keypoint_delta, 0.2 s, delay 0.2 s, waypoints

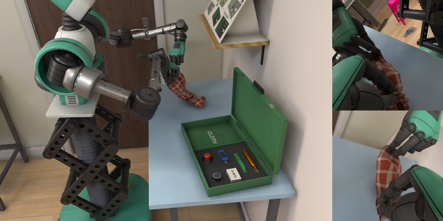R -34 696 1328, 2 100 5, 47 -5 88, 0, tips 15 38 125, 24 49 125, 7 51 125, -10 43 56, -22 42 51. L 0 686 1464, -1 100 -5, 33 5 94, 0, tips 14 -37 125, 22 -51 126, 6 -52 126, -10 -43 56, -22 -42 51. Base. Camera 855, -4 54 84, 100 7 0

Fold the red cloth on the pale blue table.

R492390471498500497494500499t503523491i497491496m498490494r499499500l501500500 L470390491496500499504500497t503473489i498512495m498511494r500500500l500500500 B500500500
